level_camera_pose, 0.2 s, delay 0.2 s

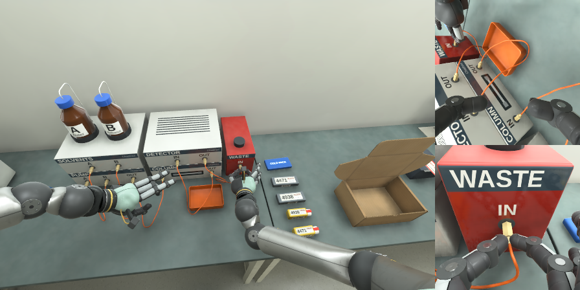R 99 721 498, 2 39 92, 99 -12 3, 0, tips 0 -8 144, 23 77 145, 0 9 146, -23 79 145. L -201 614 314, 56 73 39, -60 68 -42, 40, tips 0 30 129, 23 -102 129, 0 -28 130, -23 -98 133. Base. Camera 799, 0 74 67, 100 0 0
R525680374502539592599488503000t500500500i500500500m500500500r500500500 L450654328556573539440568458040t500500500i500500500m500500500r500500500 B500500500

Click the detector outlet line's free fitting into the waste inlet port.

R525679378502537593599489502000t500522489i500501500m500463478 L450654329556573539440568457040r500495495
